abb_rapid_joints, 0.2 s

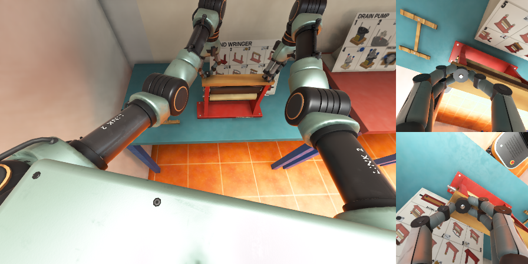R joints 70 -3 39 -1 -109 -135, 694 -207 258, 0 0 -100, -74 67 0, 20, tips 0 -19 145, 12 18 146, -12 18 146. L joints 68 -17 43 -7 -111 135, 667 74 258, 0 0 -100, 53 -85 0, 20, tips 0 19 145, 12 -17 146, -12 -18 147. Torso joints 749. Base. Camera 121 12 692, 47 9 -88, 19 -98 0
T_ROB_R: MoveAbsJ [70.4,-3.1,39.0,-1.1,-109.3,-135.1], vmax, fine, tool0;
T_ROB_R: g_MoveTo 20.4;
T_ROB_R: Set_thumb [0.0,-19.5,144.9];
T_ROB_R: Set_index [11.5,18.4,146.5];
T_ROB_R: Set_middle [-11.5,17.6,146.1];
T_ROB_L: MoveAbsJ [67.8,-16.6,42.6,-6.8,-110.9,134.7], vmax, fine, tool0;
T_ROB_L: g_MoveTo 19.5;
T_ROB_L: Set_thumb [0.0,18.7,145.3];
T_ROB_L: Set_index [11.5,-17.4,146.2];
T_ROB_L: Set_middle [-11.5,-18.5,146.8];
Set_torso [748.7];
Set_base [0.0,0.0,0.0];

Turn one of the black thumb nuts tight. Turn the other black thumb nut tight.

T_ROB_R: MoveAbsJ [70.4,-3.0,39.1,-1.3,-109.5,-106.4], vmax, fine, tool0;
T_ROB_R: g_MoveTo 4.9;
T_ROB_R: Set_thumb [0.0,-8.5,141.4];
T_ROB_R: Set_index [11.5,9.4,143.5];
T_ROB_R: Set_middle [-11.5,10.1,143.6];
T_ROB_L: MoveAbsJ [67.8,-16.5,42.6,-6.5,-110.9,106.2], vmax, fine, tool0;
T_ROB_L: g_MoveTo 4.4;
T_ROB_L: Set_thumb [0.0,7.4,141.1];
T_ROB_L: Set_index [11.5,-10.0,143.4];
T_ROB_L: Set_middle [-11.5,-8.0,143.4];
Set_base [0.2,-0.2,0.0];
